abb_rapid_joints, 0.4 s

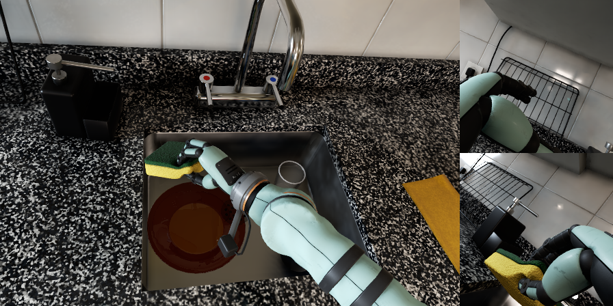R joints 23 70 -32 106 105 -8 -24, 523 -249 256, 46 47 -75, 68 36 64, 14, tips 13 27 103, 18 52 105, 3 54 105. L joints 1 15 -7 141 13 -47 97, 444 172 378, 70 -70 -13, -69 -64 -34, 81, tips 13 10 103, 18 -89 104, 3 -89 105. Torso joints 309. Camera 201 -205 737, 58 -20 -79, -13 -98 15
T_ROB_R: MoveAbsJ [23.4,69.5,-32.4,106.4,104.9,-8.4,-23.8], vmax, fine, tool0;
T_ROB_R: g_MoveTo 13.6;
T_ROB_R: Set_thumb [13.0,27.1,103.1];
T_ROB_R: Set_index [17.8,52.3,104.7];
T_ROB_R: Set_middle [3.4,54.4,104.7];
T_ROB_L: MoveAbsJ [1.1,15.3,-6.9,141.2,12.9,-47.3,96.6], vmax, fine, tool0;
T_ROB_L: g_MoveTo 80.6;
T_ROB_L: Set_thumb [12.7,10.2,103.3];
T_ROB_L: Set_index [17.8,-89.0,104.3];
T_ROB_L: Set_middle [3.4,-89.5,105.3];
Set_torso [309.4];

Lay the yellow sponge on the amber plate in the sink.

T_ROB_R: MoveAbsJ [26.4,62.0,-25.3,94.2,124.3,-46.9,-41.7], vmax, fine, tool0;
T_ROB_R: g_MoveTo 0.5;
T_ROB_R: Set_thumb [13.8,33.9,101.2];
T_ROB_R: Set_index [17.5,47.1,103.0];
T_ROB_R: Set_middle [3.4,51.6,103.8];
T_ROB_L: MoveAbsJ [1.2,15.3,-6.9,141.3,13.0,-47.5,96.7], vmax, fine, tool0;
